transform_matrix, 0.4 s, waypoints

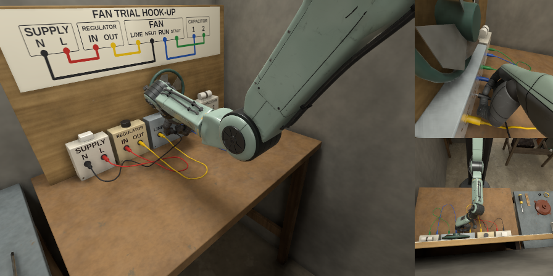R 742 9 46, 43 16 -89, 8 -99 -14, 0, tips 22 43 128, 24 68 130, 8 54 76, -14 52 68. Base. Camera -18 317 465, 75 -46 -48, -54 -84 -4
matrix: 0.900 0.079 0.428 0.742 0.012 -0.988 0.156 0.009 0.435 -0.136 -0.890 0.046; gripper: 0.000; thumb: 0.022 0.043 0.128; index: 0.024 0.068 0.130; middle: 0.008 0.054 0.076; ring: -0.014 0.052 0.068
base: 0.000 0.000 0.000

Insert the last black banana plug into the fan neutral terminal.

matrix: 0.902 0.099 0.420 0.757 0.031 -0.986 0.165 0.010 0.430 -0.136 -0.892 0.047; thumb: 0.026 0.064 0.116; index: 0.029 0.048 0.117
